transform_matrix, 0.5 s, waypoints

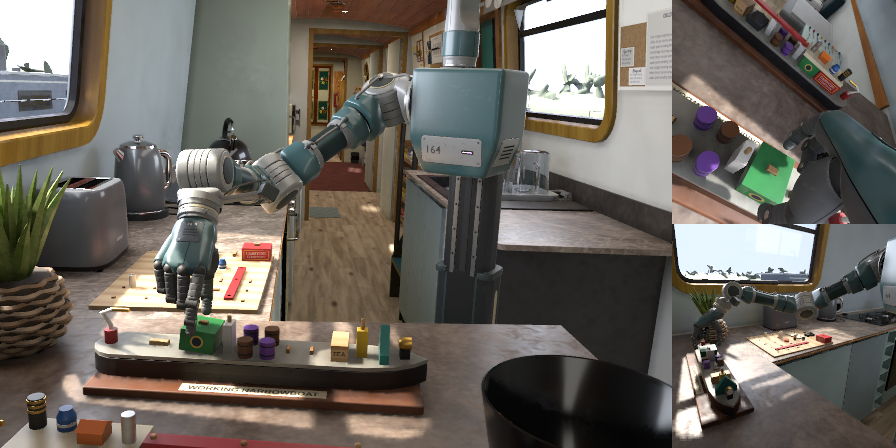R 714 -79 96, 0 1 -100, 85 53 1, 44, tips 15 7 124, 15 88 125, 6 44 69, -10 41 61, -22 40 56. Base. Camera 1281 546 419, -80 -56 -21, -58 82 4
matrix: -0.526 0.850 0.002 0.714 0.850 0.526 0.010 -0.079 0.007 0.007 -1.000 0.096; gripper: 0.044; thumb: 0.015 0.007 0.124; index: 0.015 0.088 0.125; middle: 0.006 0.044 0.069; ring: -0.010 0.041 0.061; little: -0.022 0.040 0.056
base: 0.000 0.000 0.000

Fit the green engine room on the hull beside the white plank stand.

matrix: -0.526 0.850 -0.001 0.716 0.850 0.526 0.007 -0.079 0.007 0.003 -1.000 0.104; gripper: 0.039; thumb: 0.015 0.010 0.124; index: 0.015 0.082 0.125; middle: 0.006 0.043 0.074; ring: -0.010 0.040 0.065; little: -0.021 0.039 0.060
base: 0.000 0.000 0.001
